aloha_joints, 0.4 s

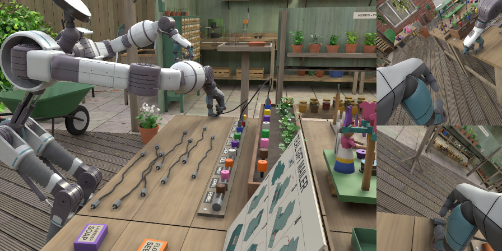R joints 119 4 -94 79 70 -49 16, 768 313 6, 8 -4 -100, 44 90 0, 13, tips 24 35 133, 26 82 135, 9 55 93. L joints 148 106 -91 113 94 -74 -3, 529 618 235, -1 0 -100, -98 19 0, 9, tips 24 -37 133, 26 -80 135, 9 -54 93. Torso joints 289. Base. Camera 1034 -1515 499, -21 94 -28, 98 22 -1
[2.578, 1.849, -1.588, 1.977, 1.648, -1.295, -0.049, 0.08, 0.024, -0.037, 0.133, 0.026, -0.080, 0.135, 0.009, -0.054, 0.093, 2.074, 0.067, -1.636, 1.374, 1.216, -0.864, 0.272, 0.11, 0.024, 0.035, 0.133, 0.026, 0.082, 0.135, 0.009, 0.055, 0.093, 0.289, 0.000, 0.000, 0.000]

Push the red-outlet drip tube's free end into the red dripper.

[2.577, 1.849, -1.588, 1.977, 1.648, -1.295, -0.049, 0.08, 0.024, -0.037, 0.133, 0.026, -0.079, 0.135, 0.009, -0.054, 0.093, 2.072, 0.066, -1.636, 1.371, 1.217, -0.863, 0.268, 0.05, 0.024, 0.040, 0.133, 0.026, 0.077, 0.135, 0.009, 0.055, 0.093, 0.289, 0.000, 0.000, 0.000]
